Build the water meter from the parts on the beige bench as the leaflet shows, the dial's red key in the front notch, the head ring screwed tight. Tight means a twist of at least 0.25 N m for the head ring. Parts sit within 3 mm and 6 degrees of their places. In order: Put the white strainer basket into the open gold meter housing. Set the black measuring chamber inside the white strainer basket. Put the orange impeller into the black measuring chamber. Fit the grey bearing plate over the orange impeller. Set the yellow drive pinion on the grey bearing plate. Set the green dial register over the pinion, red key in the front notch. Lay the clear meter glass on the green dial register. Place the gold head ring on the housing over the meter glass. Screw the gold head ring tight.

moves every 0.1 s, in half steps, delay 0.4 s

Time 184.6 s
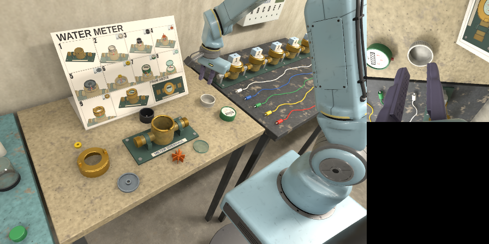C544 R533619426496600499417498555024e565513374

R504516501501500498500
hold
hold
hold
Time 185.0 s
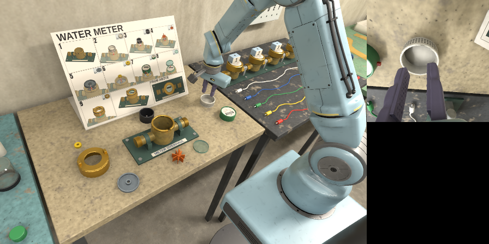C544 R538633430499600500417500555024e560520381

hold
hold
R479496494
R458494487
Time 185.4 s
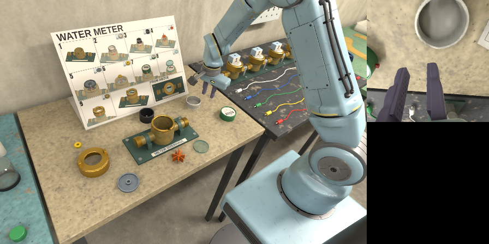C544 R538634430500600500417500555024e560520381

R445494482
R447496483
R452502485
R466508488
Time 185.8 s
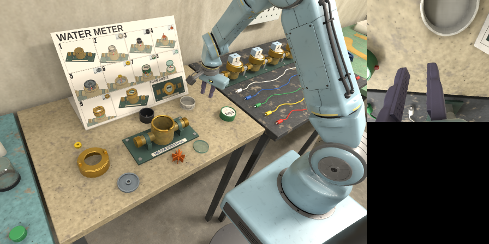C544 R533633429500600500417500555024e558521380

R481506493
hold
hold
hold
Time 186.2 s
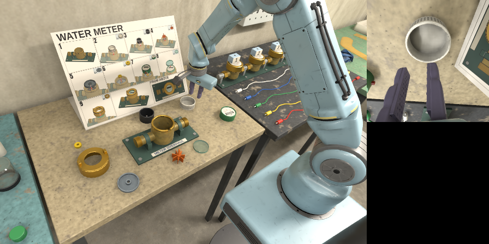C544 R523633426500600500417500555024e552523377

R485516499
R472532496
R475532498
R492522499
R502518501
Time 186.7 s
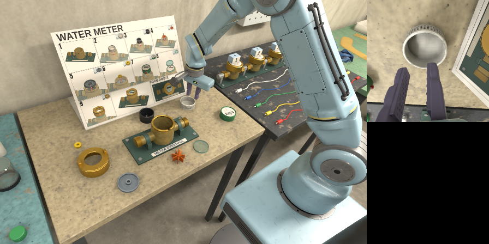C544 R522634426500600500417500555024e551524377

R500518500
R500512500
R500506500500500500510
hold
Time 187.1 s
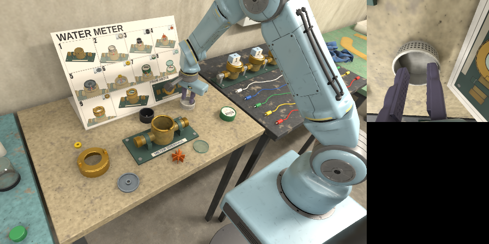C544 R519640425500600500417500555024e547528379

hold
hold
hold
hold
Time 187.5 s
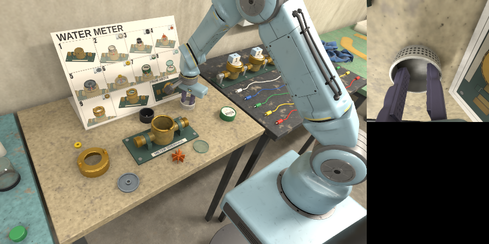C544 R519642425500600500417500555027e547529380

R498472495
R495442485500496500500
R485428465500494500500
R473434444500492500500
R465448426500492500500
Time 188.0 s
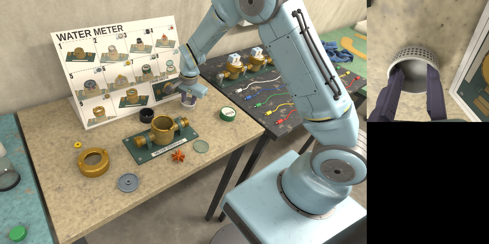C544 R519642425500600500417500555031e547528379

R462458416500492500500
R461466414500492500500
R461468414500492500500
R461468414500492500500
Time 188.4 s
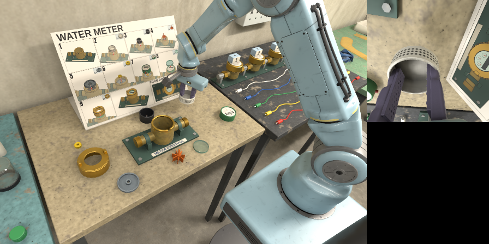C544 R514627416500600500414500551031e551519367

R461470414500492500500
R460474416498492499500
R464484423498494499500
R473506444500496500500
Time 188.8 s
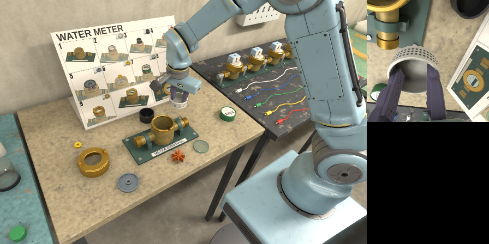C544 R506620398500600500411500546031e552515355

R484524462499496502500
R493520485
R499508497500498500500
R500500500
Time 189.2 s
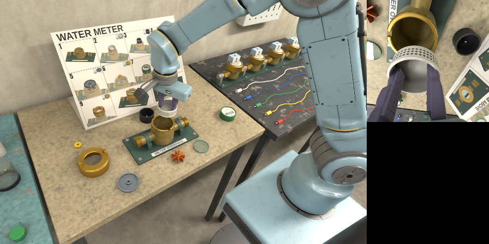C544 R497615380500600500409500542031e552513347

hold
R501502503
R504510506
R507518511
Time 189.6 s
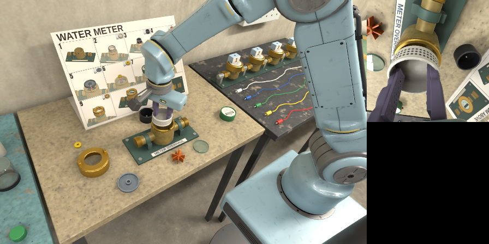C544 R496618377500600500408500540031e551514346

R505516508
R503512503
R500512500
R500518500
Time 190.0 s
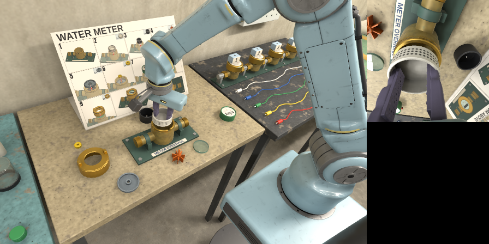C544 R497620378500600500408500540031e550515347

R500526500
R500532500
R497530501
R497522501
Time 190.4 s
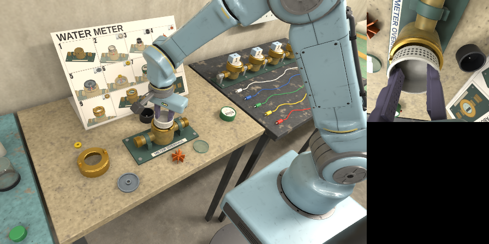C544 R497623379500600500408500540031e548516348

R497514501
R497508501
R497504501
hold
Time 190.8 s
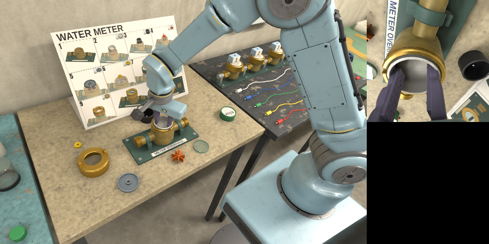C544 R497629379500600500408500540031e545519349

R497500501500500500490
R497500501500500500490
R497500501500500500490
R497500501501500503496
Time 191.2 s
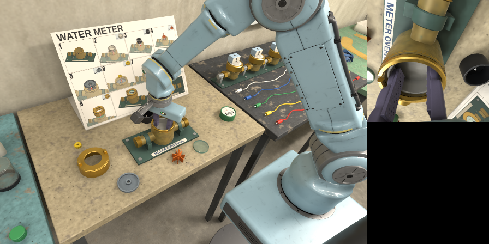C544 R497631379500600500408500540031e544520349

hold
R497502503505500510500
R497506503507500515500
R497512501505500515500
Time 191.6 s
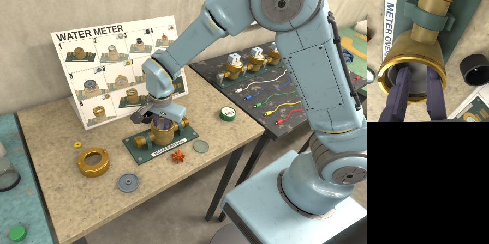C544 R497631379500600500409501540019e544520349

R497520501504500508500
R497524501
R496524501
R497518503
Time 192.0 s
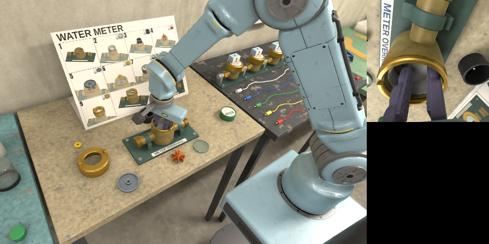C544 R497632379493600503409492540019e546518349

R497512503
hold
R496502501
hold
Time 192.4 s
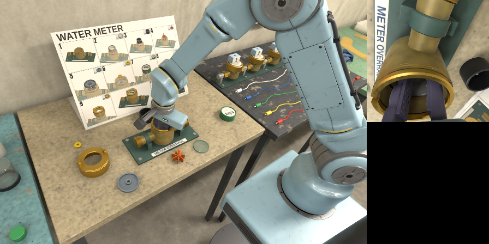C544 R497637379491600504409490540019e543521350

hold
R498474499
R500446500499498502500
R499422502
R495416509501496498497
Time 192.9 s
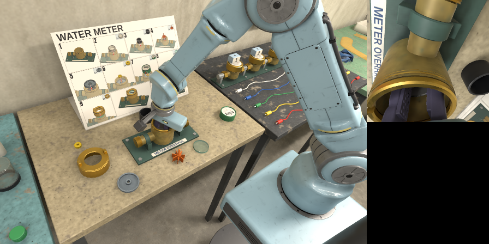C544 R497638379491600504409490540019e543521351

R479432529499492496500
R462462552498488493500
R450498567498488493500
R450524567498488493500
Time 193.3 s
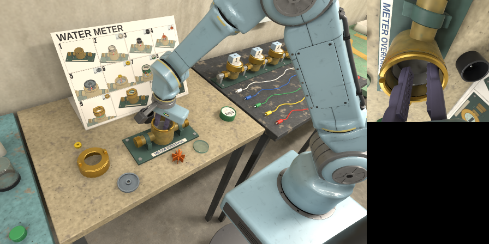C544 R497626379491600504409490539019e551514348

R458544557498488493500
R467556545498490495500
R480554525499492496500
R491544512499494497500
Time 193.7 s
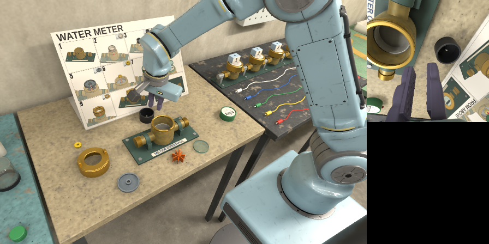C544 R489620390495600502405495532016e544520355

R497526503
R499510502500498500500
hold
hold
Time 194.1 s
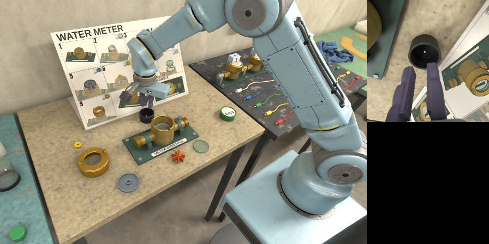C544 R483631399500600500403500525016e536530362

R502512505
R504522508
R502524505
R501520503
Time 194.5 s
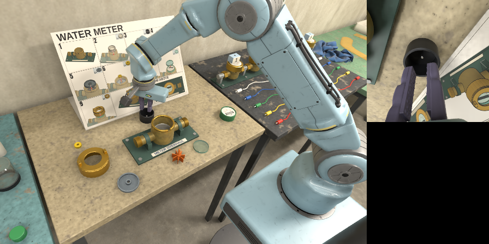C544 R483633399500600500403500524016e536531362

R500518500
R500516500
R500512500
R500506500500500500509
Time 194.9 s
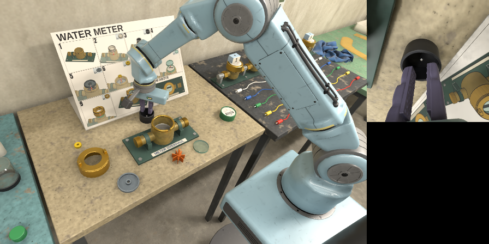C544 R483637400500600500403500524016e534533364

hold
R500500500
hold
hold
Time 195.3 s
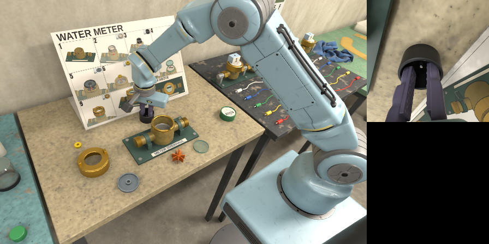C544 R483640400500600500403500524016e533535364

hold
R501470498
R503436497
R509412488
R514406478
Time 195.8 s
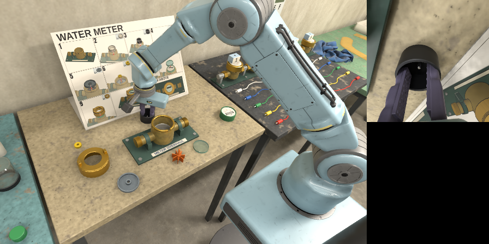C544 R483640400500600500403500524022e533535364

R528418459
R540438442
R549472428
R550498427
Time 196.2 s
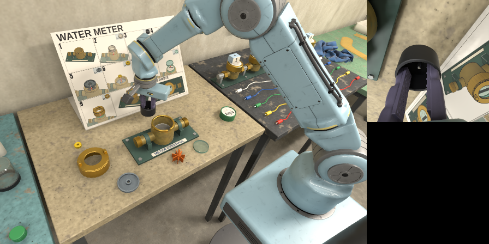C544 R484626398500600500403500524022e540525359

R541518440
R527524461
R514518479
hold
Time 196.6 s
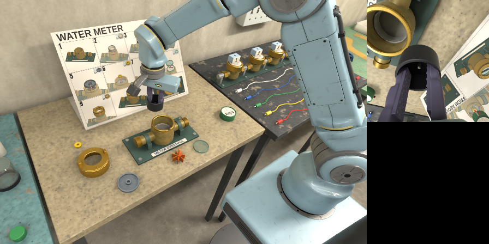C544 R493615385500600500403500524022e551515350

hold
hold
R498514499
R496528499
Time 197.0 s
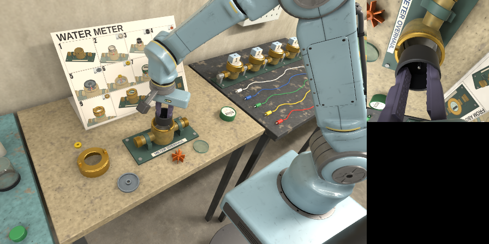C544 R498619378500600500403500524022e552514348

R498538499
R500540500
R500532500
R500526500
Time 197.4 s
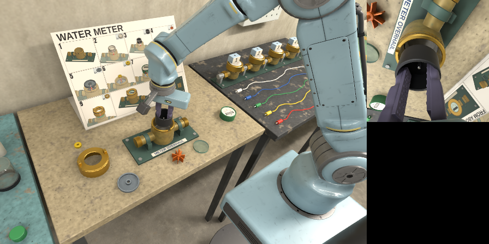C544 R498621377500600500403500524022e550515348

R500524500
R500524500
R500520500
R500516500
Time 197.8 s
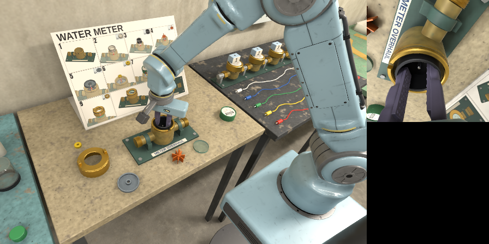C544 R498629377500600500403500524022e546518350

R500510500
R500506500
hold
hold
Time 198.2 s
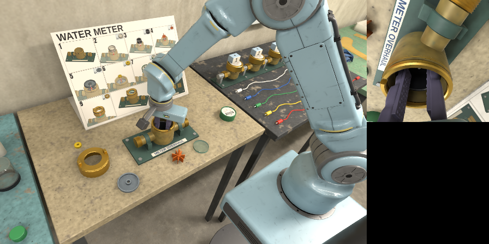C544 R498633377500600500403500524022e544520351

R500502500500500500490
R500502500500500500490
hold
R499500502500500500503
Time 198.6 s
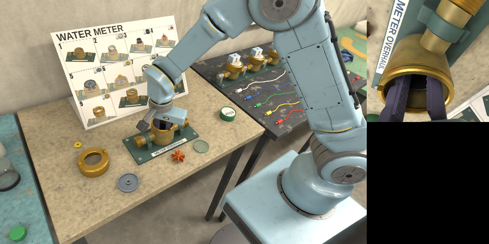C544 R498634377500600500403500524022e543520351

hold
hold
hold
R503468499
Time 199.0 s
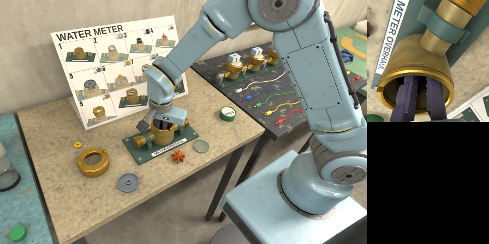C544 R498635377500600500403500524015e543521351

R505440498498502499500
R510436495489508502500
R513452492479514505500
R521466488473518509500
R528480480471520511500
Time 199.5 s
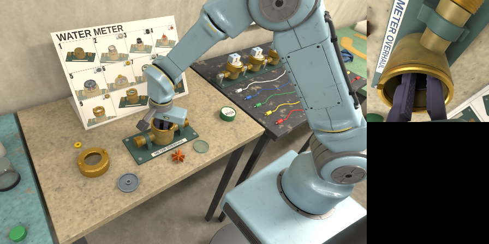C544 R498630377500600500403500524015e547517350

R531492479471520511500
R533500478471520511500
R536504477473518511500
R536508477474520514500
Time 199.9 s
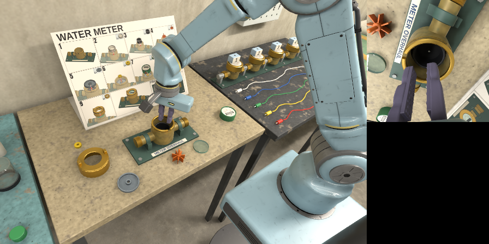C544 R502620375494599485406499535015e556512355

R533510478473520516500
R533514478473520516500
R530520481475520516500
R528524482474518518500
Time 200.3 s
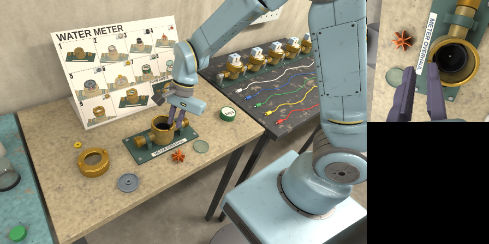C544 R509621370482592466412500548015e564510361

R522530487476518519500
R515532493479518518500
R508520496488512510500
hold
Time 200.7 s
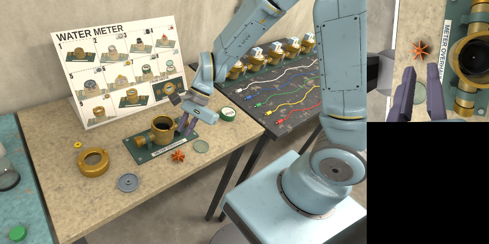C544 R516624365464581454421500561015e568511371

R500500500499500502500
hold
R500500500
R496500494
